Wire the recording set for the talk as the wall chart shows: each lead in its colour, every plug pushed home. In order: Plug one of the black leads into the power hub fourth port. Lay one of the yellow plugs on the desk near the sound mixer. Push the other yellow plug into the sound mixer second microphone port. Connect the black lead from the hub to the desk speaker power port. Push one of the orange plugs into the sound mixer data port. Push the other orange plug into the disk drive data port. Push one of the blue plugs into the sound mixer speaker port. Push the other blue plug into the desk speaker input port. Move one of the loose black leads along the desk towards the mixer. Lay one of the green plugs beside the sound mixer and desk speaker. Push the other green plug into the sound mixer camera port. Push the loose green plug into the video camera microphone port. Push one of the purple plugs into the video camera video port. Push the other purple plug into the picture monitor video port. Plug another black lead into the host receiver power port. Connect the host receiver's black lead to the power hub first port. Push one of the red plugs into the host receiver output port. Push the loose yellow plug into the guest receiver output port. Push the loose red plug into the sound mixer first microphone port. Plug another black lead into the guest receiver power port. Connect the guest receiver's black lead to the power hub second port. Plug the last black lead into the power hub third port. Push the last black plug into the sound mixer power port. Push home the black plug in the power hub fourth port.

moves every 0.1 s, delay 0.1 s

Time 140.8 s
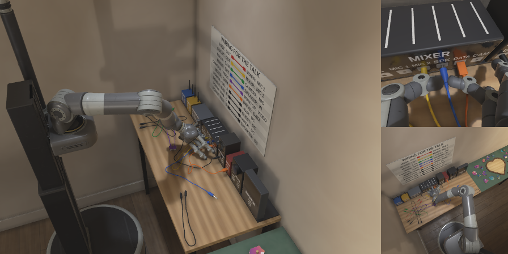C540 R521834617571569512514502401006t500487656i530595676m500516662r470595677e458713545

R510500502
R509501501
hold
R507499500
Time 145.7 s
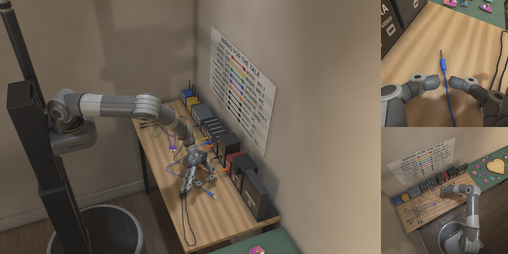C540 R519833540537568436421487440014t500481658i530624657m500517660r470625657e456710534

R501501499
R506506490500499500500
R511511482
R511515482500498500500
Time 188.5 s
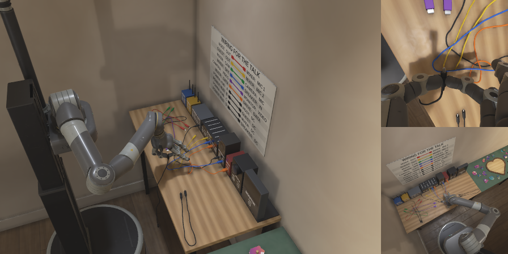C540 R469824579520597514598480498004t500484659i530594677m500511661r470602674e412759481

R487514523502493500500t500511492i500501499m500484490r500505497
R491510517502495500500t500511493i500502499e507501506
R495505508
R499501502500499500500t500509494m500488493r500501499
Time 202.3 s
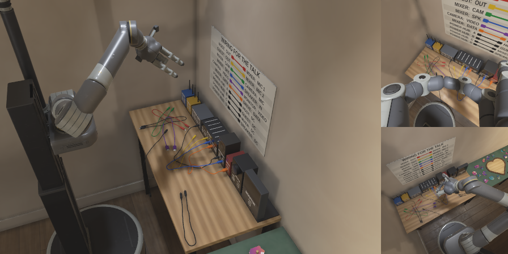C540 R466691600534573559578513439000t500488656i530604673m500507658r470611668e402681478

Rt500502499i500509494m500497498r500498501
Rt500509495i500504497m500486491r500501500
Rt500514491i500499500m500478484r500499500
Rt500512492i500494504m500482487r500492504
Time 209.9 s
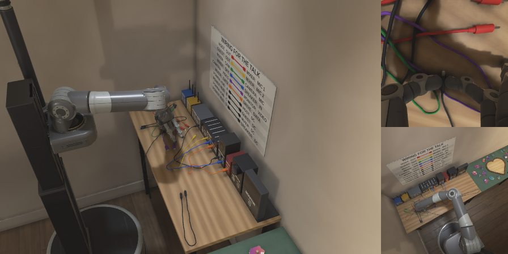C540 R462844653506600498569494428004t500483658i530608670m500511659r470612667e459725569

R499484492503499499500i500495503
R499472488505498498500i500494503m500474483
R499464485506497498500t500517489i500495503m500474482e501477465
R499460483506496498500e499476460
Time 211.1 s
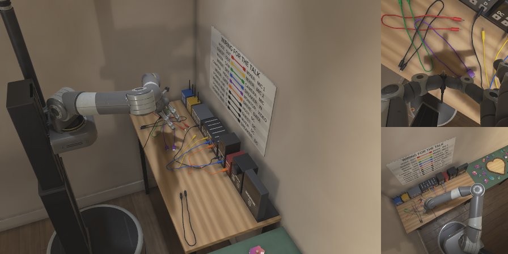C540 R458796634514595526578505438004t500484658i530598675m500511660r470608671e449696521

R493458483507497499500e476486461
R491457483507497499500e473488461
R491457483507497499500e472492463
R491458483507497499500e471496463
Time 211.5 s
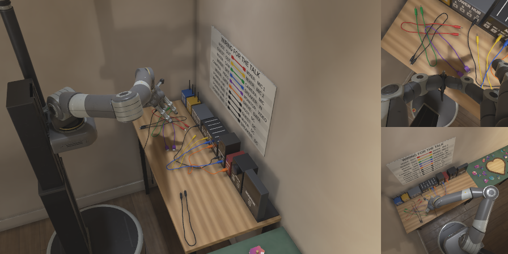C540 R455779628515592535581509442004t500484658i530595676m500511660r470608671e440691507

R491458483507497500500e470499464
R490457483507497500500e469503465
R489457483507497500500e469506467
R489458482507497500500e469510469
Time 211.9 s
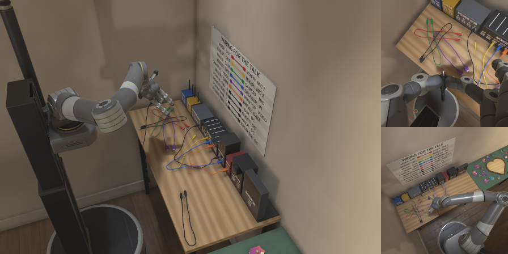C540 R451760620515588546583513446004t500484658i530595676m500511660r470608671e427689491

R490459482507497500500e469512471
R489459481507497500500e470514474
R488459481507497500500e472517476
R487460480508497500500
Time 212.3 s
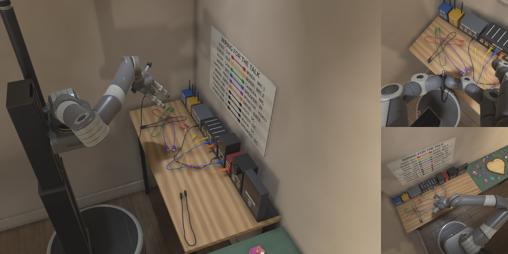C540 R446742612515582555586517451004t500484658i530595676m500511660r470608671e412694478

R486461479508498500500
R486461478508498500500
R486460479508498500500
R488459482508498500500
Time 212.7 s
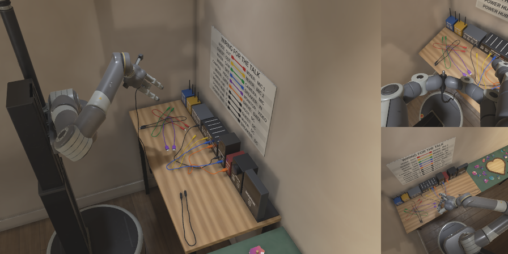C540 R439722601514574566587522456004t500484658i530595676m500511660r470608671e395703467

R490457485509499499500
R494455490510500497500
R498454495510501496500
R507456499512502495500
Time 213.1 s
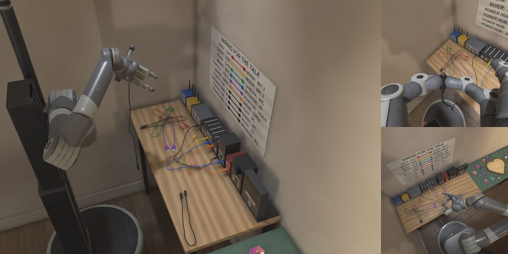C540 R435703596518564575588523459004t500484658i530595676m500511660r470608671e389707464

R519461501514502493500
R531473502514502493500
R541485503513503494500
R543495504512503494500
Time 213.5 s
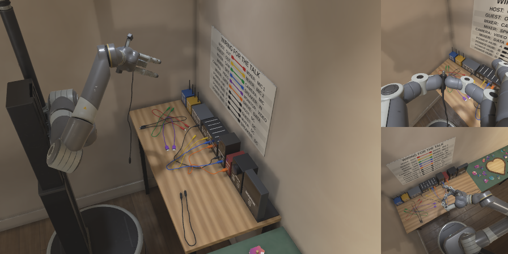C540 R442689596525549584589522461004t500484658i530595676m500511660r470608671e393712465

R540500504510502495500
R532501503508502496500
R523501502506502497500
R512500501
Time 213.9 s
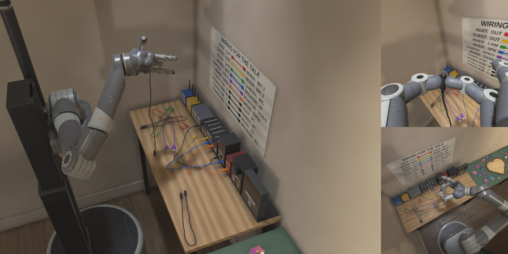C540 R460687598530534589590521462004t500484658i530595676m500511660r470608671e402724468

R504500500501501499500
hold
hold
hold
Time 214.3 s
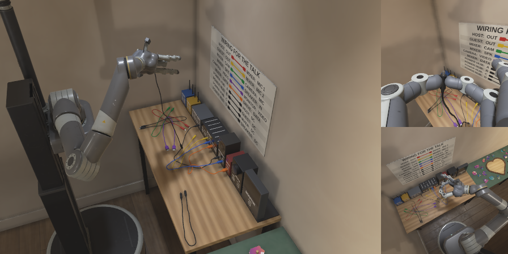C540 R463687598532531590590521461004t500484658i530595676m500511660r470608671e403727468

hold
hold
hold
hold
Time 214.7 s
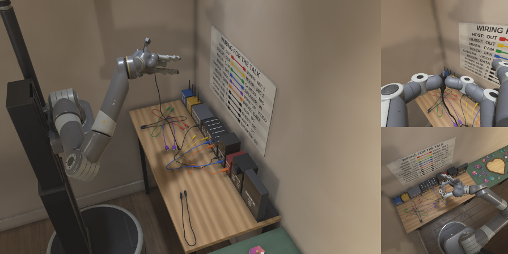C540 R463687598532531590590521461004t500484658i530595676m500511660r470608671e403727468

hold
hold
hold
hold
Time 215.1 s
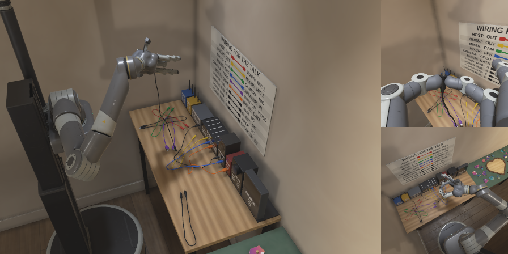C540 R463687598532531590590521461004t500484658i530595676m500511660r470608671e403727468

hold
hold
hold
hold
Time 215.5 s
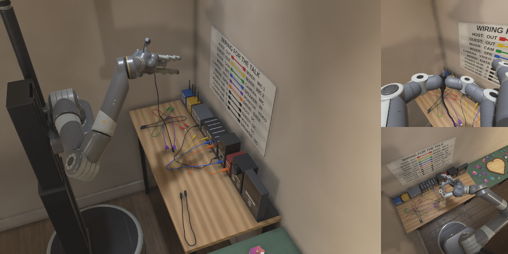C540 R463687598532531590590521461004t500484658i530595676m500511660r470608671e403727468

hold
hold
hold
hold
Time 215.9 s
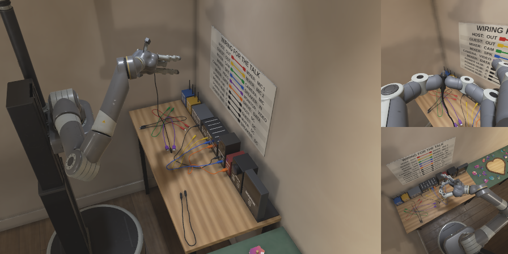C540 R463687598532531590590521461004t500484658i530595676m500511660r470608671e403727468

hold
hold
hold
hold
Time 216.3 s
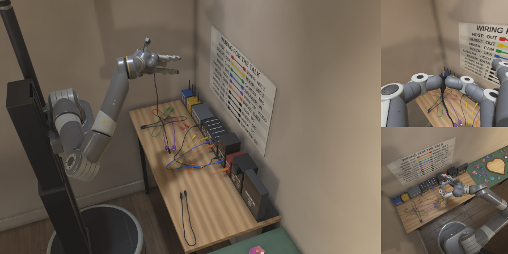C540 R463687598532531590590521461004t500484658i530595676m500511660r470608671e403727468

hold
hold
hold
hold
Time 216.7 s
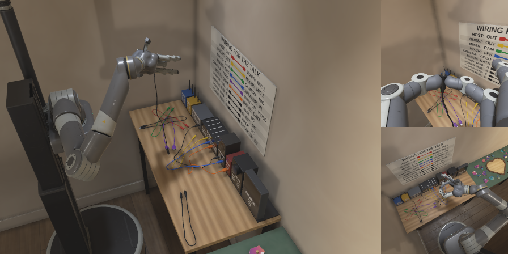C540 R463687598532531590590521461004t500484658i530595676m500511660r470608671e403727468

hold
hold
hold
hold
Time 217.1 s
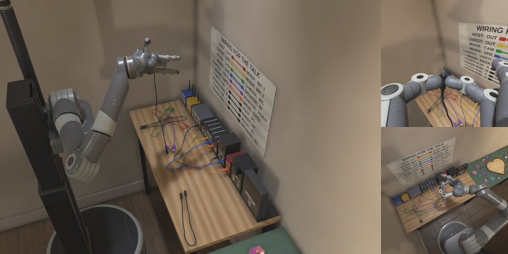C540 R463687598532531590590521461004t500484658i530595676m500511660r470608671e403727468

hold
hold
hold
hold
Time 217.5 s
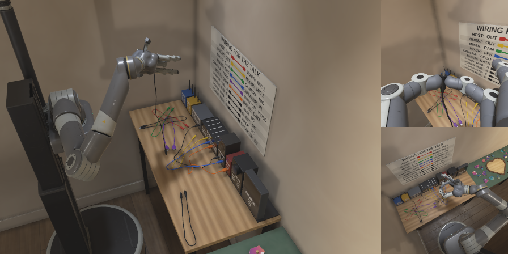C540 R463687598532531590590521461004t500484658i530595676m500511660r470608671e403727468

hold
hold
hold
hold
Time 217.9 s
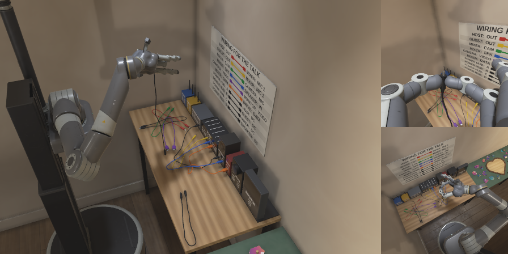C540 R463687598532531590590521461004t500484658i530595676m500511660r470608671e403727468

hold
hold
hold
hold
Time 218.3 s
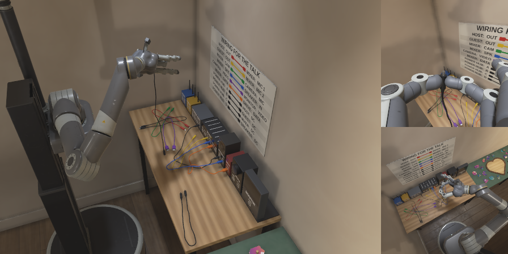C540 R463687598532531590590521461004t500484658i530595676m500511660r470608671e403727468

hold
hold
hold
hold
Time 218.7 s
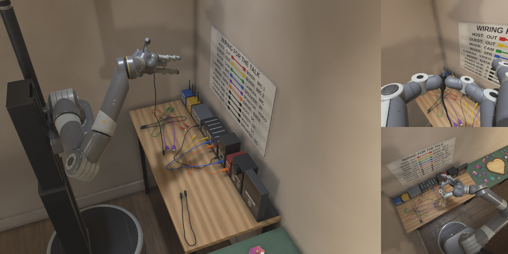C540 R463687598532531590590521461004t500484658i530595676m500511660r470608671e403727468

hold
hold
hold
hold
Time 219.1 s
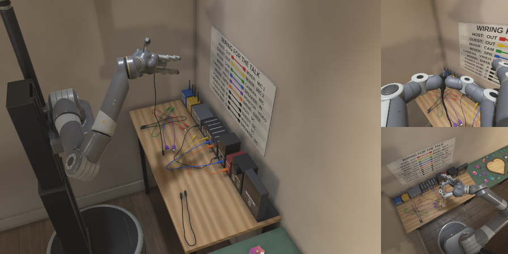C540 R463687598532531590590521461004t500484658i530595676m500511660r470608671e403727468

hold
hold
hold
hold
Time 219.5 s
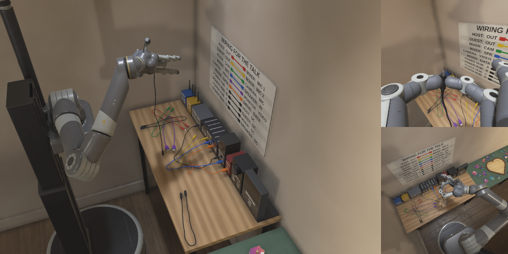C540 R463687598532531590590521461004t500484658i530595676m500511660r470608671e403727468

hold
hold
R500501501
R499508502498498502500
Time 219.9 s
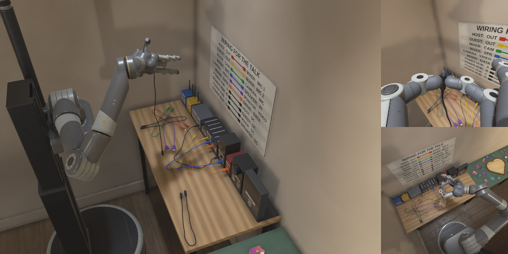C540 R463687598532531590590521461004t500484658i530595676m500511660r470608671e403727468

R499517504496495504500
R500527505494493505500
R502534504492492506500
R505538498490492505500
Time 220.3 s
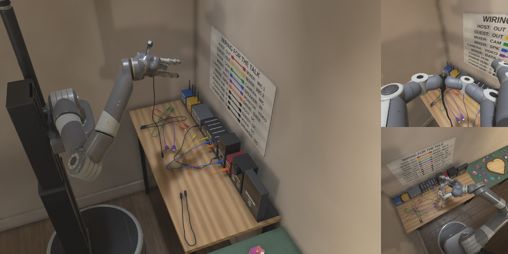C540 R462697600522539589591524467004t500484658i530595676m500511660r470608671e406728470

R510540490490493503500
R514539484490494502500
R516537480490496501500
R517535478491497500500e498506500
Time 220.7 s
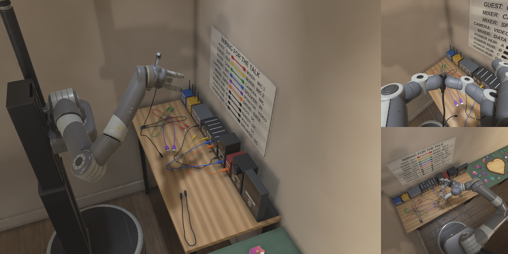C540 R466712596512550585593524472004t500484658i530595676m500511660r470608671e407731471

R518533477491498500500e499507500
R518533476491498500500
R518533475491498500500
R518532475491498499500
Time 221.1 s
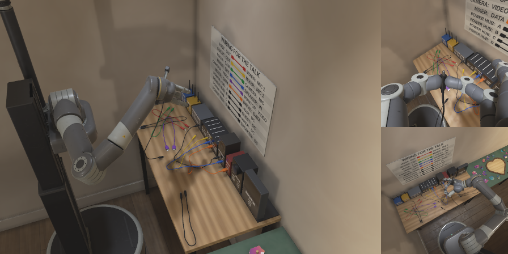C540 R474728585509561579594521474004t500484658i530595676m500511660r470608671e406735471

R518532475491498499500
R518532475491498500500
R518532474491498500500e503502502
R518532474491499499500
